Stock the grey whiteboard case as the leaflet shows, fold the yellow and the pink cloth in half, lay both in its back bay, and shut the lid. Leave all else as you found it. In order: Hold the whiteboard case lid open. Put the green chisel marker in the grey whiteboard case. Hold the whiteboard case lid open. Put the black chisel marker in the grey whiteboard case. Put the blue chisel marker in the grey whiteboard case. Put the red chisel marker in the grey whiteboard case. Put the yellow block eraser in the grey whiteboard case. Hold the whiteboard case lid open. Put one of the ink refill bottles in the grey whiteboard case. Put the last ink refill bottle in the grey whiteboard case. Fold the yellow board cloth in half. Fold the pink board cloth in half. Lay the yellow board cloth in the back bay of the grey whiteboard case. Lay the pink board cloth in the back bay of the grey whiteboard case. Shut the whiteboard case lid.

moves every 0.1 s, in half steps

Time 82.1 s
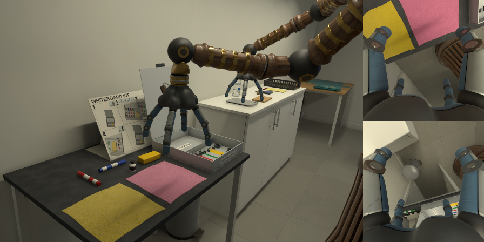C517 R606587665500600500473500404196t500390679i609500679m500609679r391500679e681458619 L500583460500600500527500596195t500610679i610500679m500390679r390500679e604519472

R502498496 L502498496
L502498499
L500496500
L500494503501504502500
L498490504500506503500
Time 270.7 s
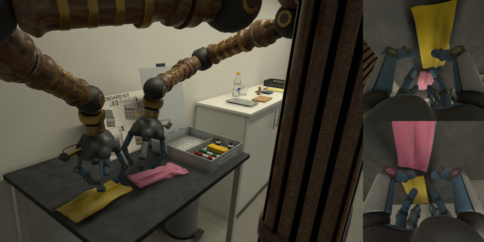C517 R468617474486599490506490401056t500462677i536500677m500537676r465500676e529525572 L441618442507599515401509491061t500541679i540500679m500460679r460500679e430496344

R435502426501486503500t500505499i491500498m500492498r508500498e429498428 L457528428501488503500
R438510428502488501500t500497502i505500503m500504503r494500503 L464540444501492503500
R443528438502490501500m500503502 L480544467499494502500
R455542450501492503500i506500502 L494536487
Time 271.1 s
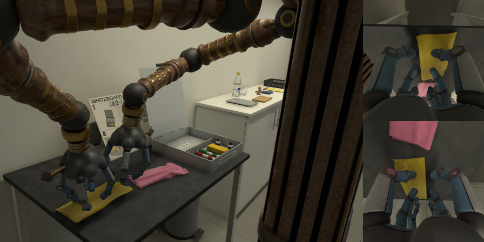C517 R454621459488599490514492401060t500460679i539500679m500540679r461500679e515526556 L434626432506599516401508485061t500541679i540500679m500460679r459500679e436497335

R474544473500494504500 L503520499
R493538491t500499500 L503504502
R503520502
R504506500
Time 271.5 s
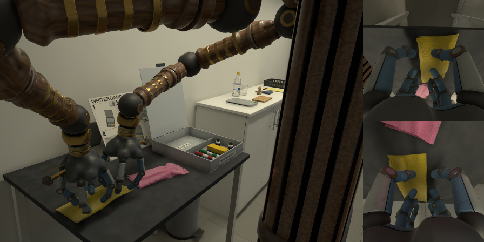C517 R452628456487599490516492402062t500459679i540500679m500541679r460500679e513530550 L434628432505599516401508485061t500541679i540500679m500460679r459500679e436499335

hold
hold
R499514506500498500500e498500496 L501514503500498500500
R498530511500494500500e499504495 L501530505500494500500
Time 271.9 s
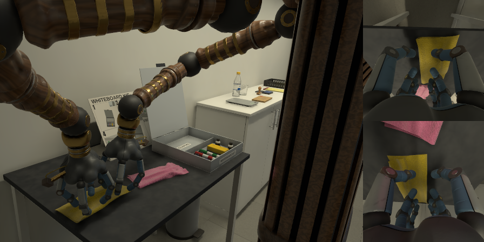C517 R451630457487599490518492402062t500459679i540500679m500541679r460500679e513530550 L434630432505599516402508483061t500541679i540500679m500460679r459500679e436500336

R498530511 L503532507
R500524507500496500500 L504524505500498500500
R501518503 L503516502500498500500
R502514501t500503500i497500500m500497500r503500500 L503512499t500497500i496500500m500503500r504500500
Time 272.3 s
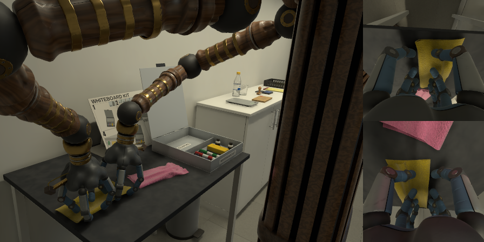C517 R451636458487599489520492402062t500459679i540500679m500541679r460500679e514532549 L434636433505599516402508481061t500541679i540499679m500460679r459500679e436505337

R501508503503500499500i496500499m500496499r504500499 L498508499499500502500t500497499i495500498m500504498r505500498
R500504507t500507497i488500496m500488496r512500496 L495506501498500503500t500491497i488501496m500512496r513500496
R498506508504502498500t500513495i479499492m500480492r520500492 L492508502497500505500t500486494i480501491m500520491r520500491
R497504510504502498500t500514494i479500491m500480491r520500491 L492504502495500504500t500486495i480501492m500520492r519500492
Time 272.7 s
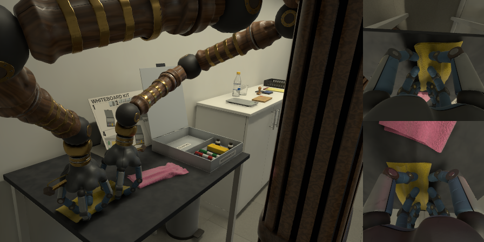C517 R450637459489599492519494402037t500470675i525500674m500526674r475500674e513532548 L432637433503599514402506481035t500529675i525500673m500475673r475500674e435507338

R499500509505500499500t500515493i479500489m500479489r521500489 L495500501496500502500t500487494i481500491m500519491r519500491
R502500508505500499500t500511495i486500493m500486493r514500493 L496500500495500504500t500490496i486500494m500514494r514500494
R500500507504500498500i491500497m500491497r509500497 L496500500495500504500t500492497i490500496m500510496r510500496
R499500509504500498500t500504500r506501499 L496500500495500504500t500494499i494500499m501507498
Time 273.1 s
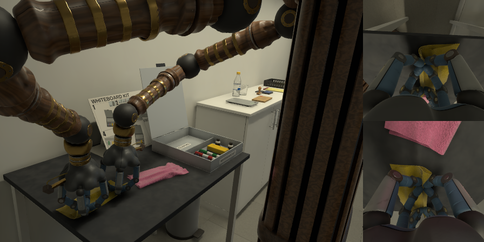C517 R450637461491599495519497402012t500482670i510500667m501513669r487499669e512532546 L431638433501599510402503481010t500517670i510500667m498487669r490501667e434507341

R498502511507500497500t500503501i496500500m499493498r507501498 L492502498495500504500i495500499m501508497r505499499
R500502512507500497500t500504500i495500498m499492497r509501496 L492504498495500504500t500495499i494501498m502509496r506499498
R500502512505500496500t500505499i493499497m500490496r510501495 L492504498495500504500i494501498m502510496
R502504513504500498500t500506498i492499496m500489495r511501494 L493502496t500494498i493501497m503511494r507499497
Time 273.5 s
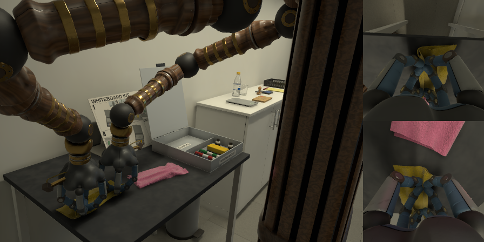C517 R449638463493600498520499402010t500484672i510501669m500513670r487499671e510531544 L429638433499600508402500481009t500516672i508498668m496486671r491501668e433507343

Ri491499496m500489495r512501494 L493502496496500502500m504513494r507499497
R505500508503500499500t500506497m500488494r513501493 L494500494t500493497i493502496m504514493r508499496
R506484506t500507497i490498495m501487493r514501493 L497486493i492503496
R504466505 L499470495t500493497m505515491r508499496
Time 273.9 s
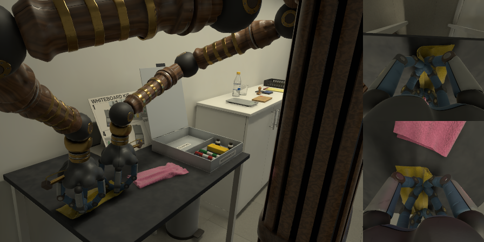C517 R449636463493600499520500402009t500485673i510502670m499514672r487498672e510530544 L428636433498600507402500481008t500515672i507497669m495486673r492501669e432506343

R506454506i489498494m501486492r515502492e493474512 L499454495i491503496m505516491
R507446504t500508495i488498493m500485491e493470512 L499446495t500492496i491503495r509499495
R506450506m500484491r515502491e494474510 L500450496m505516490
R506460506t500508496e495480509 L499460495t500491495i490503494m505517490r510498494
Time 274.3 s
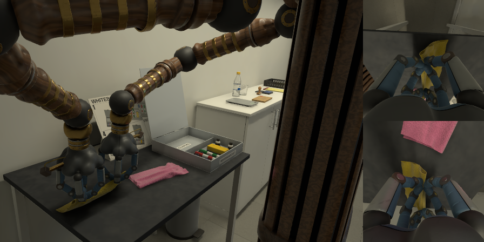C517 R449626463493600499520501402008t500486673i509503671m500513672r488498673e509524547 L429626433498600507402499481008t500514673i506496669m495487673r492502670e432499341

R504476505m500484491 L499478495
Lt500491495
Rt500509495i487497492m501483490r515503490 L499498495r511498494
Rr515503491 Lt500490495i490504494m505517489
hold
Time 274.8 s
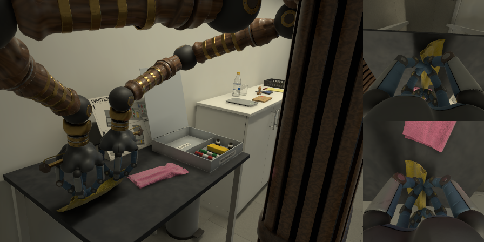C517 R449624463493600499520501402007t500487673i509503671m499513674r489497672e508523548 L428624433498600507402499481007t500514674i506496670m494487674r493501671e432497341

Ri486497492m501483489 Lm505518489r511498493
Rm501482489r515503490 Lt500489494i489504493m506519488r512499492
R504500505t500509495
Rr516503490 Li488504493
Rt500510494
Ri485497491 Lt500489493r513499492
Rm501482488r517503489 Lm506519488
hold
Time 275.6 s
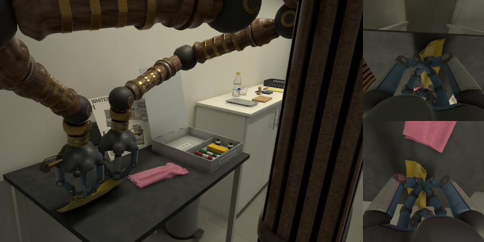C517 R449624463493600499520501402007t500487674i509503672m499513674r489497673e508523548 L428624433498600507402499481007t500514675i506496671m494487674r493502671e432497341

R500492507 L497492498t500488493i488504492
R492476514 L487476506
R481458524 L476456513
R472440532 L468440523i487504492m506520488
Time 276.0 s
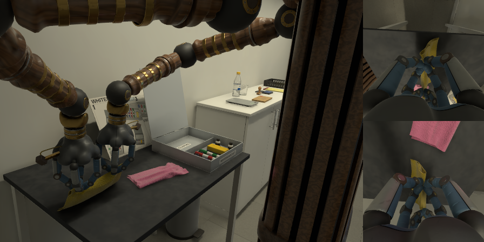C517 R445618466493600499520501402007t500487674i509503672m499513674r489497673e508521549 L425618435498600507402499481007t500514675i506496671m494487675r493502671e431493342

R475428539498502499500e497458521 L469428533498502499500m506520487
R493422551499506497500 L482422545497504498500m506521487
R512422563499508497500 L500422556497506498500r514498491e471452553
R534428569498508496500e513478533 L518426567495508497500t500487492e470458562
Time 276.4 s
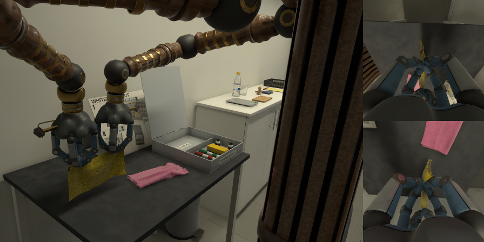C517 R444602477495600498516499401007t500487674i509503672m499513674r489497673e510512557 L422602447500600506401501484006t500514675i505495671m494488675r493502671e426483350

R547436577498508496500e544470570 L533436573497508498500e471470569
R557450585498506496500e555470579 L544452579497506498500e469484575
R561466590499506497500e563478577 L549466582498506499500m506521486e471498580
R562482591501504498500e569486571 L553480583499504502500i487505491e476510583
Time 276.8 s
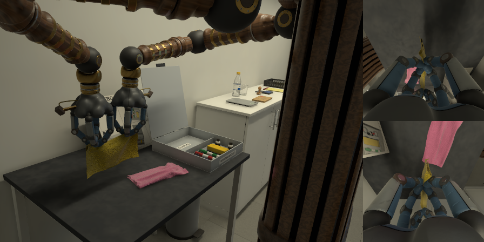C517 R455592494495600497511497401007t500487674i509504672m499513674r489497673e522506574 L432593465502600505401502489006t500514675i505495671m494487675r493502671e419478365

R564490592503502499500t500510494e575488570 L555490584501500503500e472516590
R564496592504500500500e578490565 L558496583501500503500
R565500594503500502500m501481488e583490561 L559498584501500503500
R565500594503500502500e588486559 L559498584502500504500
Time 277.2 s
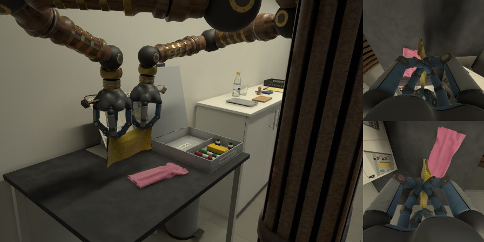C517 R468592513493600499511499401007t500487674i509504672m499513674r489497673e539504588 L444592484500600506401501489006t500514675i505495671m494488675r493502671e415482385

R565498594e590482556 L558500586502500504500
R566498593504500500500 L558500583502500504500
R564500592 L558500583501500505500
R563498593503502502500 L558498583
